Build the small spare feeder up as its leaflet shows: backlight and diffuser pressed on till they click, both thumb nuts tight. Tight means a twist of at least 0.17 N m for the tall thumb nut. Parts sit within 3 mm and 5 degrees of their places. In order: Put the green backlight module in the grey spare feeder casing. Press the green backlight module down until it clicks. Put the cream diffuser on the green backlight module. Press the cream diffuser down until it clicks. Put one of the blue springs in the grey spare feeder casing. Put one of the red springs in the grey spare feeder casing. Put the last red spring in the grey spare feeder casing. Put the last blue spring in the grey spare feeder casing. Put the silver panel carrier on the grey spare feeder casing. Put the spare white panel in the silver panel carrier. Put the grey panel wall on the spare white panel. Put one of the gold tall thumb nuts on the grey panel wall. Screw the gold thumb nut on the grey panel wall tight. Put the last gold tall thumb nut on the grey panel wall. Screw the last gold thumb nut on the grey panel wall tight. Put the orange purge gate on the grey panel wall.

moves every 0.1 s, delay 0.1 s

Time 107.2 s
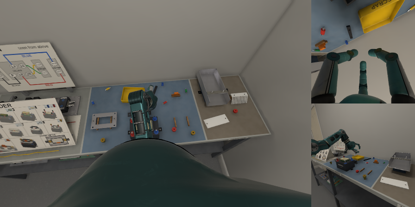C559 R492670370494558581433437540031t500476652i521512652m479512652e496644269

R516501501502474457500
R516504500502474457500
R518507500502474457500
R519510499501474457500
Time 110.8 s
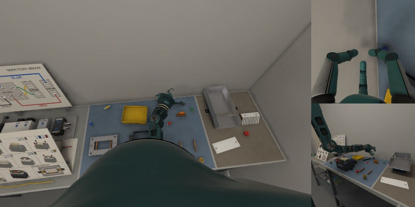C559 R520684377512558580446572456031t500476652i521512652m479512652e501646259

R498508501483500503500
R498508501482500503500
R499506501480500503500
R500504501478500503500
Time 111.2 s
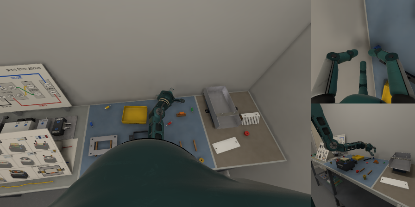C559 R520688376509576564443557441031t500476652i521512652m479512652e501646262

R500504502475499503500
R500504503471499504500
R500505503467499505500
R500506504465499505500
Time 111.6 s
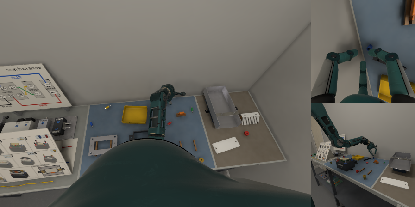C559 R520690377505595532441529425031t500476652i521512652m479512652e502642276

R500504503471500504500
R500501501484500502500
hold
hold
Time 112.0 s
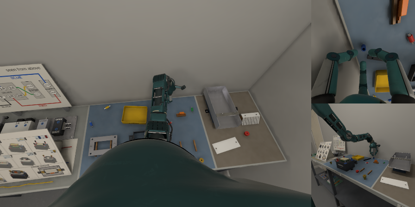C559 R520692376500600499441499419031t500476652i521512652m479512652e504631295

hold
hold
hold
R500501501
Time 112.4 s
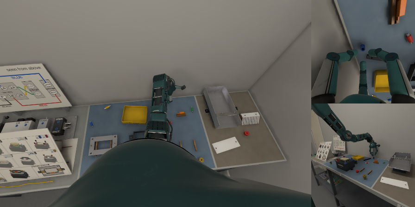C559 R520692376500600500441500419031t500476652i521512652m479512652e504631296

hold
R500500500
hold
hold
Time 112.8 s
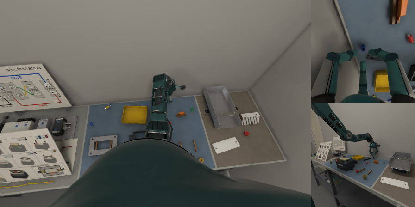C559 R520692376500600500441500419031t500476652i521512652m479512652e504631296

R503510501
R505520501
R504524501
R502521501
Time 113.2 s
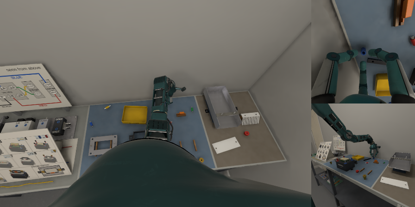C559 R521697376500600500441500419031t500476652i521512652m479512652e505630297

R501513500
R500505499
hold
Rt500502500i498499500m502499500
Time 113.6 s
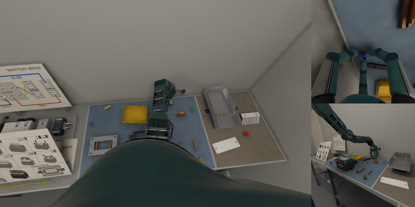C559 R521702377500600500441500419031t500476652i521512652m479512652e505629298

Rt500504500i496498500m504498500
Rt500504500i496498500
Rt500504500i496498500m504498500
Rt500504500i496498500m504498500
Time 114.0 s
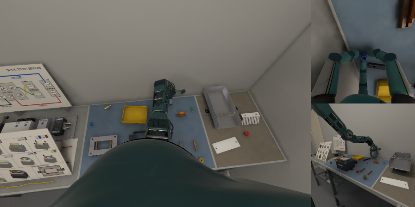C559 R521702377500600500441500419023t500480652i518510652m483510652e505629298

Rt500504500i496498500m504498500
Rt500504500i496497500m504498500
Rt500504500i496497500m504498500
Rt500504500i495497500m504498500
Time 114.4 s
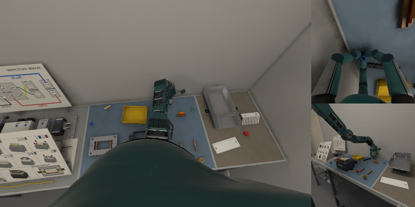C559 R521702377500600500441500419014t500485652i513508653m487508653e505629298

Rt500501500i497498499m502499499
Rt500504498i493496496m506496496
Rt500505497i492496495m507496495
R500500500m507496496
R500495500
